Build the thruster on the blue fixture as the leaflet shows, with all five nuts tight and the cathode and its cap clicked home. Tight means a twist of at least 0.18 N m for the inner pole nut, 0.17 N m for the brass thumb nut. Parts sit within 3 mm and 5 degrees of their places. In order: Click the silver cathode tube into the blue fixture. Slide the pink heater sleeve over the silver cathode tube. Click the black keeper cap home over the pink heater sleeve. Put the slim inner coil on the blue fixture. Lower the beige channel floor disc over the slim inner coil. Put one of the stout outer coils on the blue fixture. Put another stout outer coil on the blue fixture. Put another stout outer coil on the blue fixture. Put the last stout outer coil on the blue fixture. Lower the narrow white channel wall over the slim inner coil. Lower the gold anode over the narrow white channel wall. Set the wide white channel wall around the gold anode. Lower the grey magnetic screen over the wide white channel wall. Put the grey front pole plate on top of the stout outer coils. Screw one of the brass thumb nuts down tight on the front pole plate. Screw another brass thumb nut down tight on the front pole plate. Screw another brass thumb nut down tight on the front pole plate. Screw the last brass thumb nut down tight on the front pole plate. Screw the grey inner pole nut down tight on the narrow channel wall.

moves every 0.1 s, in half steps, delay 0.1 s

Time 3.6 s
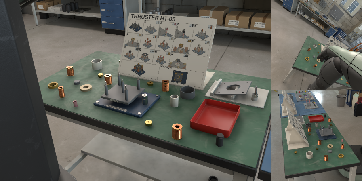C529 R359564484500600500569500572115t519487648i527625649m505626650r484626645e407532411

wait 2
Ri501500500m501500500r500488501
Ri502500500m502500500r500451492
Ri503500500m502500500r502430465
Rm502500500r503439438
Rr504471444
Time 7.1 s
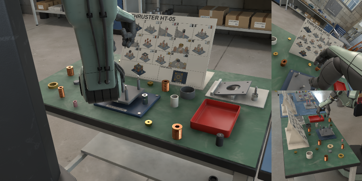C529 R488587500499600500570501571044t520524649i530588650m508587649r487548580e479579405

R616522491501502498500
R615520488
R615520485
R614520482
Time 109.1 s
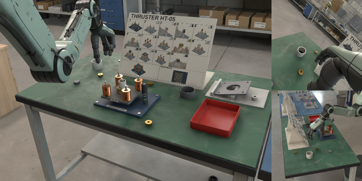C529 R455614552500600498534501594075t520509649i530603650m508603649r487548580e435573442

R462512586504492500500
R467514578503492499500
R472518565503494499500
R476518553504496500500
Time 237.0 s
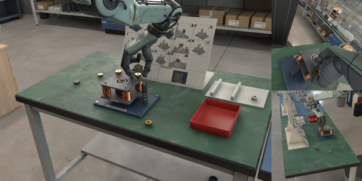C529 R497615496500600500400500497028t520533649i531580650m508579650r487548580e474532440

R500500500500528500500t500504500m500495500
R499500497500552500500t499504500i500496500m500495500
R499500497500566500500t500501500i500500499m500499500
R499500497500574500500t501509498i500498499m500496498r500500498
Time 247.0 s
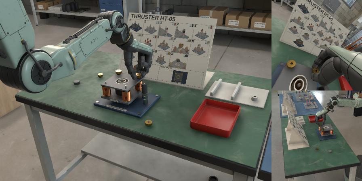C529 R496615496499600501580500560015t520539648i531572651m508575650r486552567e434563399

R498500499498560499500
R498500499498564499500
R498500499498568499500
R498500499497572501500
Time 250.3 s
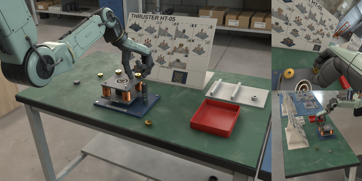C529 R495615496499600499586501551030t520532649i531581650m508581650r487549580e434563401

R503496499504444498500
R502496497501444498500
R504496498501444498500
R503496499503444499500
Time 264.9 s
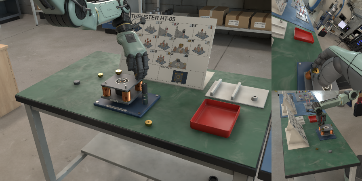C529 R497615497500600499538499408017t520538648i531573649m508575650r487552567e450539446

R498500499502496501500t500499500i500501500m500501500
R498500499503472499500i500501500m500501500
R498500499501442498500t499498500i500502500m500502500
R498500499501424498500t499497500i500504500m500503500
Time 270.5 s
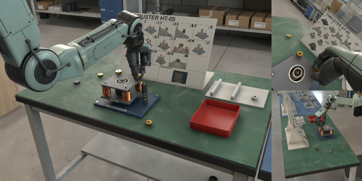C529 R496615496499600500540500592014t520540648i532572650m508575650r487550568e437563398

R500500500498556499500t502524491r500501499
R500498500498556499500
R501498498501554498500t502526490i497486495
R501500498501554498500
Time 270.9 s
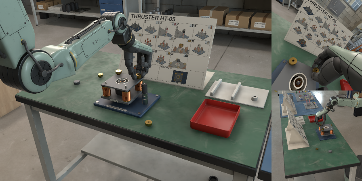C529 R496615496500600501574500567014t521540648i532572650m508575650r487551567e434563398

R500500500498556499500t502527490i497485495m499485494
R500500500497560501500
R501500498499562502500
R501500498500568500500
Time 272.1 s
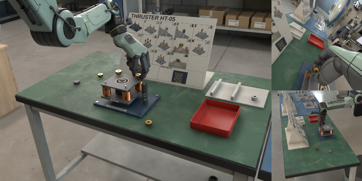C529 R497615497501600501560500420014t520539648i531571650m509574650r487551567e445546438

R499500497499554502500
R498500499499524502500
hold
hold
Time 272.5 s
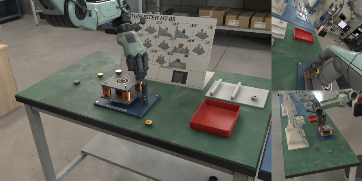C529 R497615497500600500538500407014t520539648i531571650m509574650r487551567e450539446

Rt501520494i498490497m499490496
R498500499500496500500t500506498i499497499m500497499
Rt500499500i500501500m500501500
R498500499502492501500
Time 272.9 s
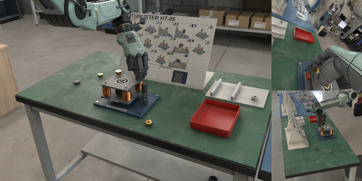C529 R497615497500600500539499408017t520538648i531572650m509575650r487551567e450540446

R498500499502464501500i500501500m500501500
R497500501500436500500t499500500i500501500m500501500
R496500500501420498500t499498500i500503500m500504500
R498500499501414498500t499494500i499507500m500507500r500498504
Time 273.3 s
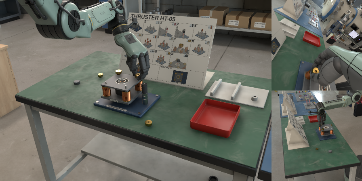C529 R496615497499600500572500430020t521536649i531575650m509577650r487551567e443549434

R498502499501414498500t498493500i499507499r500499506
R500502500501414498500t498494500m500502500r500499506
R500500500501414498500i500501500m500499500r500499507
R499500497501418498500r500499506
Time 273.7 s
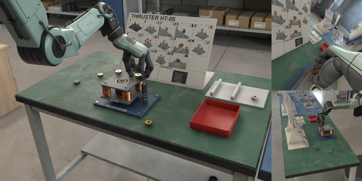C529 R496615497499600499599501487032t520530648i530582650m509582650r487550574e437559416

R499500497501424498500r500499505
R499500497504428498500
R501500498504432498500t499500500
R501500498502436497500
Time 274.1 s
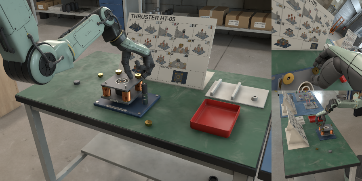C529 R496616496499600499592501540032t520530648i531581650m509581650r487549579e434562403

R501500498501440498500t499499500
R501500498501442498500t500505499i500497499m499497499r500500499
R501500498504442498500t501511498i499494499m499495499r500500496
R504498498504444498500t501515497i499493498m499493498
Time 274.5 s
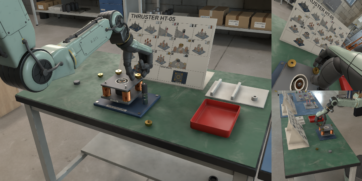C529 R496616496499600499566501575025t520534648i530578649m508578649r487549578e434563398

R504498498501444498500t499498501i500502501m500502501r500500502
R503498499501444498500t499492502i501504501m501504501
R503498499503442499500t498490502i501505501m501505501
R503498499503442499500t499492501i501502500r500500501
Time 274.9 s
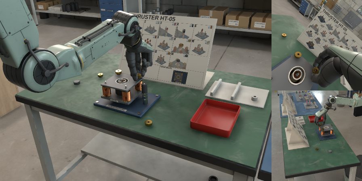C529 R496616496499600499529501596027t520534648i531580650m508581650r487549580e438562399

R503500499501438498500m499500500
R503500499501434498500t499496501i500499500m500499500
R504500500500432500500
R504500500500428500500
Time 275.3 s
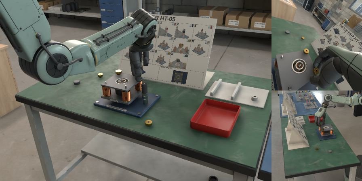C529 R496615496500600499480500598033t519528649i531581650m508581650r487549580e447560406

R504500500500422500500t500502500
R503502502500416500500t500504499
R503500502500414500500
R502500501500416500500
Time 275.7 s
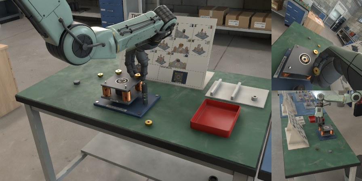C529 R497615496500600500427500568030t519531649i531580650m508581650r487549580e461551419

R503500502500420500500
R503500502500424500500
R502500501498430499500
R501500503498436499500
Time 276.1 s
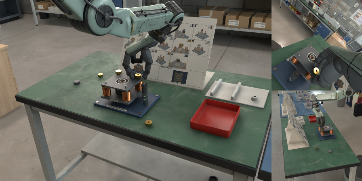C529 R497615496500600500401500517029t519532649i531580650m508581650r487549580e472537434

R499500502500456500500i499500500
hold
hold
Ri500499500m500499500
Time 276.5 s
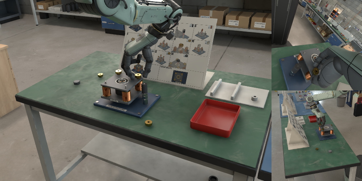C529 R497615496499600500400499497029t519532649i530580650m508581650r487549580e475531440

R502500501499506497500t500504500i501496500m500496500
R502500501499528497500t500507500i501495500m500495500
R500502500500552500500t500504500i500495500m500495500
R499502497502564501500t500504500i500495500m500499500
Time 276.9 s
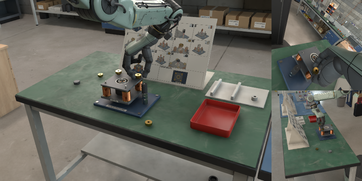C529 R497615496500600499402500518020t519537649i531575650m508577650r487549580e472537434

R499502497502572501500t500504500i499500500m500501500
R499502497502578501500i500501500
R500502500501582498500t501503499i500497499m500496499
R497502501501584498500t503517494i499487497m499488496r500500497
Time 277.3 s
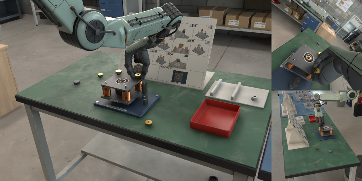C529 R497615496500600499427501569019t519539649i531575650m509578650r487549580e462551419

R498502499502584501500t504531487i497480493m499482492r500500496
R498500499503580499500t505538483i496479492m499480491
R500500500501576498500i496481492m499481491r500500497
R500500500501572498500t506536484r500500497
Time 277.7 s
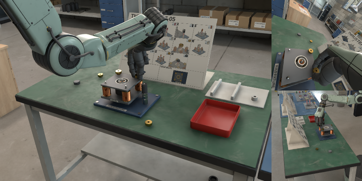C529 R496615496499600499480500598014t518540648i531572650m509575650r487549576e448559406

R500500500501566498500t506534485i497482493m498482492r500500497
R500500500501560498500t506532486i497483493r500500497
R500500500501556498500t506531487i497484494m499484493r500501497
R502500501501554498500t506529489i496485495r500501497
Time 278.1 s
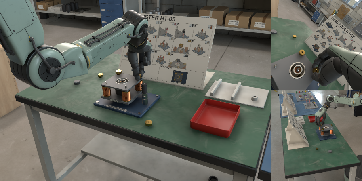C529 R496616496500600500527500596014t518541648i532571650m508575650r487549572e438562399

R502498501500552500500t505528489m499485494r500501497
R500500500500552500500t504522492i497488496m499488495r500501497
R500500500501554498500t503517495i498490497m499490497
R502500501500554500500t503514496i498491497m500492497r500501498
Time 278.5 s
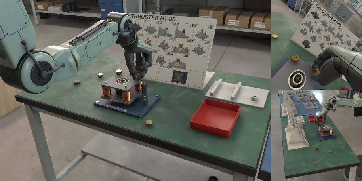C529 R496615496500600501563500578014t519540648i531572650m508575650r487550568e434563397

R502500501498552499500t504516495r500502499
R501500498498552499500
R501500498500554500500
R501500498500554500500t506520493i497489496m500489495
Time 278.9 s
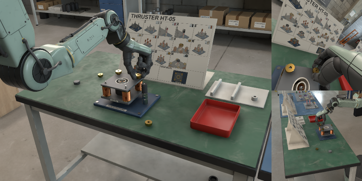C529 R496615497500600501588500547015t517540648i532572650m508575650r487552567e434563401

R501500498498554499500t507524492i497488496m500488495
R503500499497554501500t508527490i497486495m499486494
R501500498499554502500
R501500498499554502500t510527490
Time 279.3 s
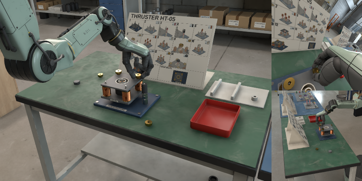C529 R496615497500600501600500509013t514540648i532570650m508576650r487552567e435561409

R502500497497554501500t512526490
R501500494497554501500t511524491i497491496
R501500494499554502500t512524492
R501500494499556502500t508524491
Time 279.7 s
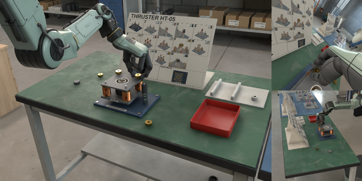C529 R496615498501600501595500469012t519541648i531567649m508577650r487552567e438557421

R501500491498556503500t507526490i497491497m500483493
R497500489498554503500t499523490m500482492
R495500488496554502500t496521492i499494498m499480492
R493500489498554503500i499494498m499484494
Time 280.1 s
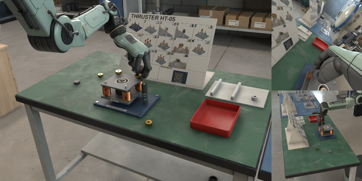C529 R498615498501600501575499433000t530553644i529564648m509575650r487552567e443550434

R490502490498554503500t493513495
R489502491498554503500t493511496i499493497m499486494
R488504493498550503500t492508497i499494498m498487495
R487504495500532504500t492505499i500496498m498489496
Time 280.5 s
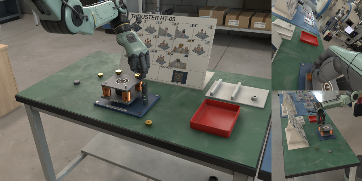C529 R498615497502600501543499410000t529551645i530566649m509575651r487552567e449541444

R487504495499512506500t492502500i500497499m499490497
Rt492501500i500498499m499491497
Rt491500500i500499500m499492497
Rt491499500i499500500m499493497
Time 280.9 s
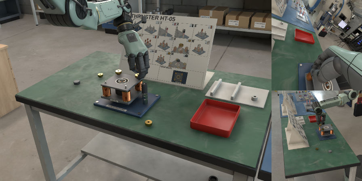C529 R498615497501600500538500408003t529549646i530566649m508576651r487552567e450539446

Rt491495501i500503501m499496498r500498503
R486506496500498504500t491488502i501509501m500501498r500498506
R486506496500496504500t491484502i501513501m500504499r500496509
R488506497499490502500t490483502i501511500m500505499r500499507
R491504499499466502500t490488501r500499506
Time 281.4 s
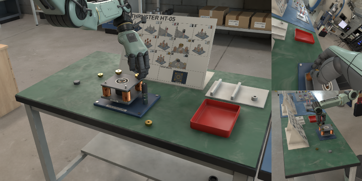C529 R497615497501600500540500408021t523537648i531576650m508578650r487549575e449540445

R496502500501440503500t496495500r500500504
R498502496500424500500t499500500
R499500497501420498500t502502500
R499502497500418500500t502502500
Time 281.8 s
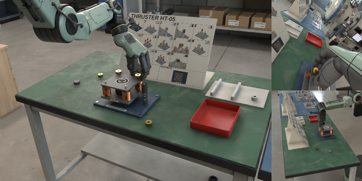C529 R496615497500600500577500436031t518530649i531580650m508581650r487549579e441552430

R498502499500418500500
R498500499501442498500
R498500499503476499500
hold
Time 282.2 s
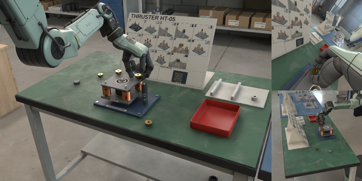C529 R496615496500600500598500480030t519531649i531580650m508581650r487549580e437558417

R501502503500500500500
hold
R500500500
Rt500504500i500497500m500496500
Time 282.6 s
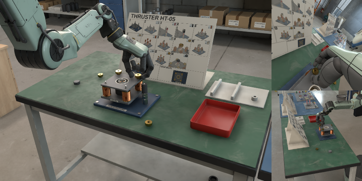C529 R496615497500600500598500480030t519532649i531580650m508581650r487549580e437558417

Rt500507500i500493500m500493500
R500500500500502500500t500507500i500496500m500493500
R500500500500504500500t501511497i499495499m500495498r500500499
R500500500500516500500t503525491i498489496m499489495r500500496
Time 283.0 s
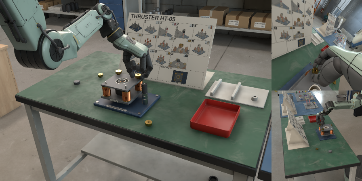C529 R496615497500600500598500479019t519537649i531575650m508575650r487549580e437558418

R500500500500534500500t505538483i497481493m499483491
R502500501500546500500m499483492r500500496
R502500501500550500500t505536484i497482493m499482492r500500497
R503498499499550502500t507536484r500500497
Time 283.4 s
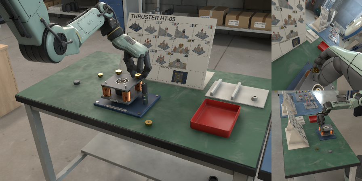C529 R496616497500600500589500454014t516541647i531572649m508574649r487549575e440554427

R503498499499550502500t510536484r500500497
R502500497499552502500i496484494r500501497
R502498497499552502500
R499498497499552502500t514535485i496486495r500501497
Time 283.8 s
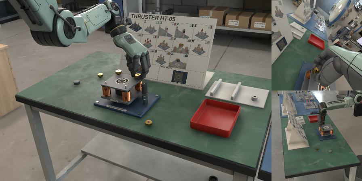C529 R496616497500600500565500424013t512541647i531571648m507574649r487549571e445546439

R499500497499550502500t516534485r500501497
R499498497500536500500t517533486m500483492
R501498498500516500500t518531487i497486495m500484493r500501498
Rt518531488i497487495m500485493r500501499
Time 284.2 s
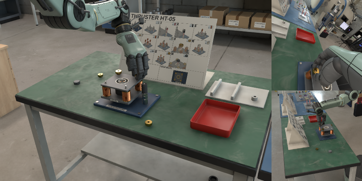C529 R496616497501600500539500408012t511541647i531571649m508574649r487550568e449540446

R501498498t519530488
Rt516526490i497488495m499487494
Rt508512497i498495498m499494498
R503500499t499500500i500499500m499500500
